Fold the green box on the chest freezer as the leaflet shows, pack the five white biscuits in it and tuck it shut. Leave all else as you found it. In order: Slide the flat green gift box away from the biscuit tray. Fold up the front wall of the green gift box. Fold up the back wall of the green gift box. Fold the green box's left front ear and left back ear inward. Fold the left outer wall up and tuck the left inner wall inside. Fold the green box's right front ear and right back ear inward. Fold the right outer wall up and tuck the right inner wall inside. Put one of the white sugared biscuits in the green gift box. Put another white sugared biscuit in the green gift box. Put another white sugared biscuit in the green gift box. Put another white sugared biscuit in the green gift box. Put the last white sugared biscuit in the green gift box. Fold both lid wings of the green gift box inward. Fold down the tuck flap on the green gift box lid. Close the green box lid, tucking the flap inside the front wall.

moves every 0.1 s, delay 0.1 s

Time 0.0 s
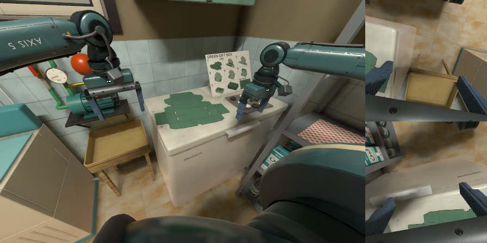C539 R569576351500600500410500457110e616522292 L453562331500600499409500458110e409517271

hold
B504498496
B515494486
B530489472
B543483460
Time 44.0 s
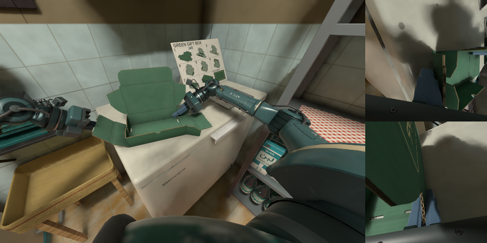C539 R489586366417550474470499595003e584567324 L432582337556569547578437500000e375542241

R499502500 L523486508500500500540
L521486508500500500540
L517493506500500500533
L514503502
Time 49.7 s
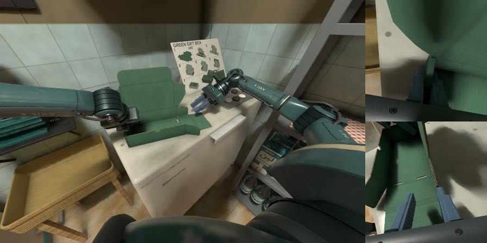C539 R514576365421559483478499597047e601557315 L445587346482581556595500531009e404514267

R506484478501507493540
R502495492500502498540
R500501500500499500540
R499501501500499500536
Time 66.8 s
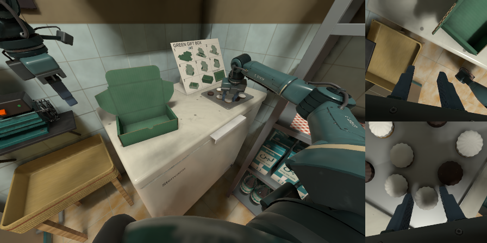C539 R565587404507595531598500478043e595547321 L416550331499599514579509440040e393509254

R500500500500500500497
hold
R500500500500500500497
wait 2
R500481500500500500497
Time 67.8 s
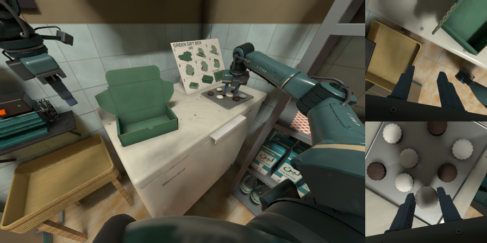C539 R562575402506595532598500481038e595544321 L416550331499599514579509440040e393509254

R461492468499487500500
R457495465499487500500
R456495465500487500500
R456496465500486500500e498497501
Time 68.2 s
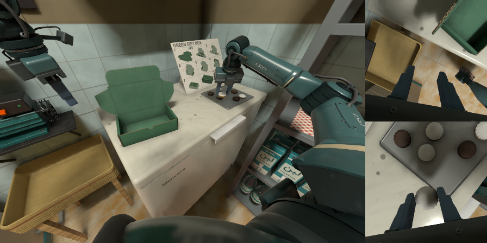C539 R545571389500595532600500499038e596544320 L416550331499599514579509440040e393509254

R456496464499486501500
R456495464499486501500 L500500500
R456495465499486500500
R456495466500486500500
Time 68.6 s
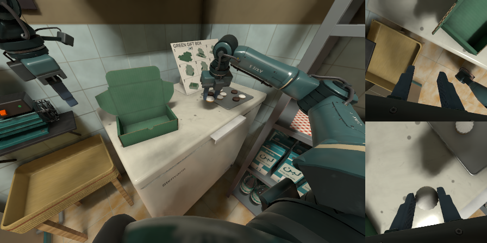C539 R529570375494595532599501517038e594543322 L416551331499599514579509440040e393509254

R456495466500486500500
R456495467500486500500
R454496468499487501500e472494513
R453497472499492501500e467493514 Le501499498
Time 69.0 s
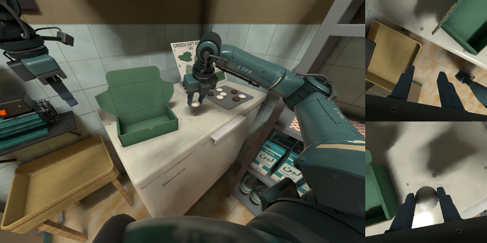C539 R508567359488595530592500539038e582542328 L416550331499599514579509440040e393509254

R451498478500496500500e458494515
R448499482e452495514
R448501484e451496511
R451506484e455497507
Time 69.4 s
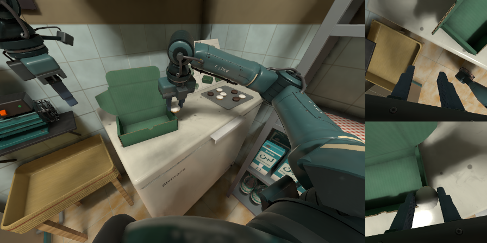C539 R489567351486595528590500544038e568540333 L416550331499599514579509440040e393509254

R455512484
R460518485
R462521486
R463522486
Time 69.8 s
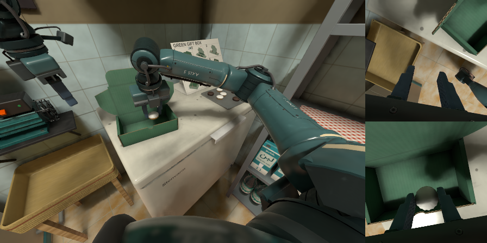C539 R468572343486595528590500544038e546541335 L416550331499599514579509440040e394508254

R465522486500500501500
R473521489
R483520493
R493519497
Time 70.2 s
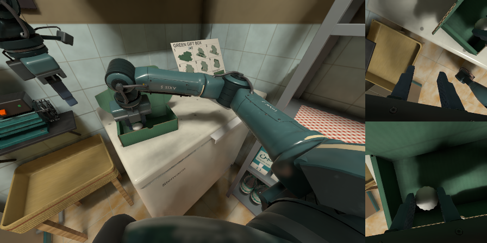C539 R455581338486595528590500544038e535544334 L416550331499599514579509440040e394508254

R498517499500500500510
R500511500
hold
hold
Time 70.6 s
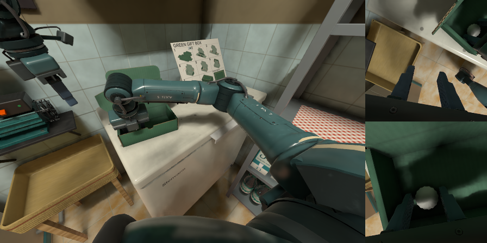C539 R454587338486595528590500544048e535547334 L416550331499599514579509440040e394508254

hold
hold
R503485501
R508470503
R523466509
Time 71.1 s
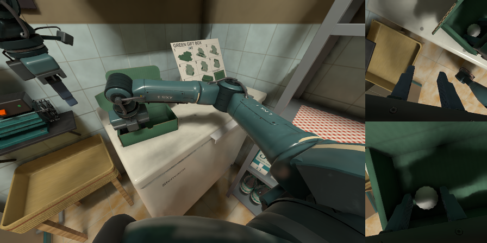C539 R454585338486595528590500544048e535546334 L416550331499599514579509440040e394509253

R538471515
R546474519
R548475519500500500509
R549482518
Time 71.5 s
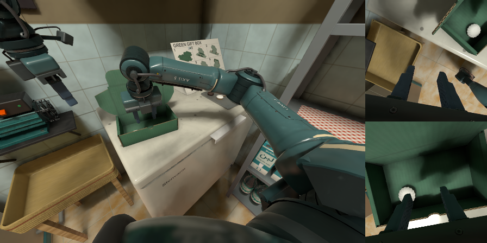C539 R470571344485595528590501544048e553540335 L416550331499599514579509440040e393509253

R551489517
R553496517
R553499518
R551501523499502499500
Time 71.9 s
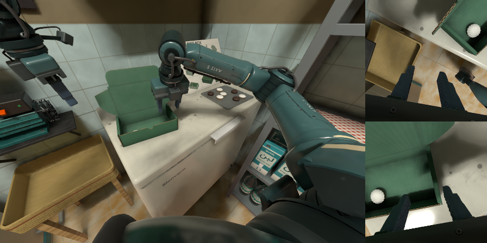C539 R492567352485595529590501544057e574541331 L416550331499599514579509440040e393509253

R547503528499504499500
R542505535500505500500
R539506540500506500500
R537506542500507500500
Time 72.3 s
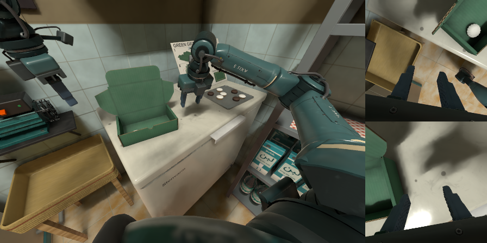C539 R510568362487595529592501540057e585543327 L416550331499599514579509440040e393509254

R537507542500508500500
R537507543501508500500
R538507543501507499500
R537507543500507499500
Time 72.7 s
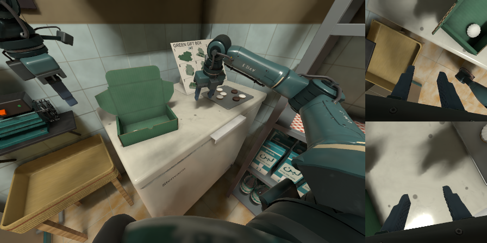C539 R526571380490595530595501530057e590544324 L416550331499599514579509440040e393509254

R538507543500508500500e499497501 Le500501500
R537506542501507500500
R537506543501507500500
R536506543501507500500
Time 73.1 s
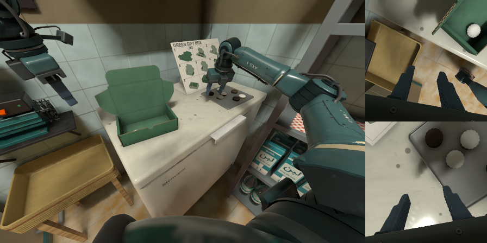C539 R544574401493595531598501519057e588543325 L416550331499599514579509440040e393509254

R534506541501507500500
R521503526
R507501510501502499500
hold
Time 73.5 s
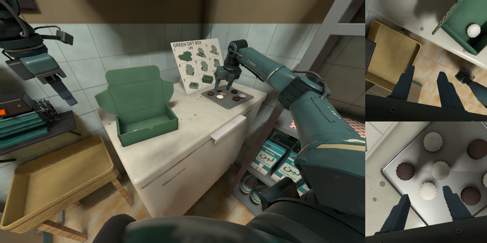C539 R556576414496595531599501511057e583543328 L416550331499599514579509440040e393509253

hold
R499500500500500500500
hold
R499506500
R499517501
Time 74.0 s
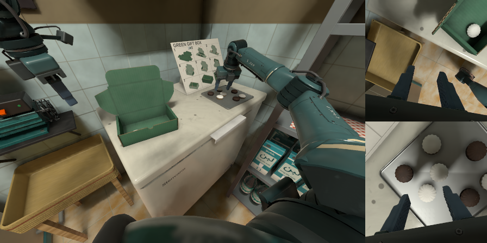C539 R556576414497595532599500510057e583543328 L416550331499599514579509440040e394509254

R499525501
R499523501
R499517500500500500497
R500511500
